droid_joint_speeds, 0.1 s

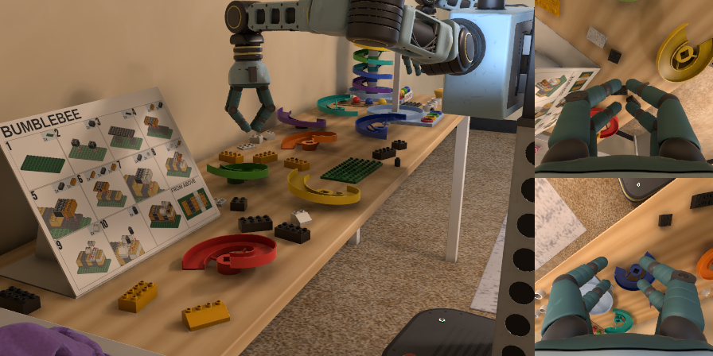R joints 144 92 -124 131 -77 105 157, 330 -335 213, 1 1 -100, 42 91 2, 40, tips 19 -29 131, 19 28 131, -19 28 131, -19 -28 131. L joints -10 107 10 101 -77 92 -120, 397 470 187, -9 7 -99, -68 -73 0, 4, tips 19 10 130, 19 -11 130, -19 -11 130, -19 10 130. Torso joints 572. Base. Camera -372 1574 492, 52 -80 -30, -84 -55 0

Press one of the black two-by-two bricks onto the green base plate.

[-0.59, 0.33, 0.56, -0.09, -0.23, 0.17, -0.20, 0.63, 0.000, 0.000, 0.000, 0.000, 0.000, 0.000, 0.000, 0.000, 0.000, 0.000, 0.000, 0.000, -0.32, 0.09, 0.06, -0.06, -0.11, -0.22, -0.56, 1.00, 0.000, -0.053, -0.029, 0.000, 0.075, -0.033, 0.000, 0.075, -0.033, 0.000, -0.075, -0.033, -0.005, 0.000, 0.000, 0.00]
